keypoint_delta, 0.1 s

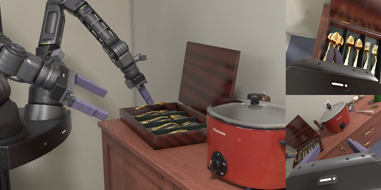R -119 271 1121, 82 52 24, 8 30 -95, 110. L 16 420 1733, 46 87 19, 38 0 -93, 6. Camera 498, -1 22 98, 100 3 0

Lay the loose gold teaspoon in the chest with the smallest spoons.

R500500500 L500523499498499505503499494
